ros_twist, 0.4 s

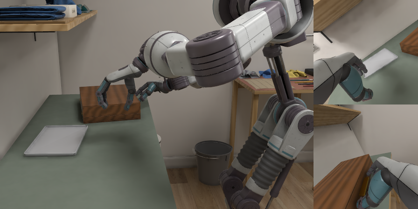R 500 -419 54, 82 11 -56, 13 -99 0, 60, tips 21 4 153, 21 113 155, 9 55 93. L 607 96 175, 14 -1 -99, -99 9 -14, 59, tips 21 -18 153, 30 -98 155, 6 -98 154. Base. Camera 591 1367 553, -10 -95 -29, -99 11 0

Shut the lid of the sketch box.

right_twist: {linear: {x: -0.033, y: -0.003, z: 0.021}, angular: {x: 0.00, y: 0.00, z: 0.00}}
right_gripper: {position: 0.064}
right_thumb: {thumb_x: 0.000, thumb_y: -0.008, thumb_z: 0.000}
right_index: {index_x: 0.000, index_y: 0.009, index_z: 0.000}
right_middle: {middle_x: 0.000, middle_y: 0.000, middle_z: 0.000}
left_twist: {linear: {x: 0.000, y: 0.000, z: 0.000}, angular: {x: 0.00, y: 0.00, z: 0.00}}
left_gripper: {position: 0.059}
left_thumb: {thumb_x: 0.000, thumb_y: 0.000, thumb_z: 0.000}
left_index: {index_x: 0.000, index_y: 0.000, index_z: 0.000}
left_middle: {middle_x: 0.000, middle_y: 0.000, middle_z: 0.000}
cmd_vel: {linear: {x: 0.000, y: 0.000}, angular: {z: 0.000}}
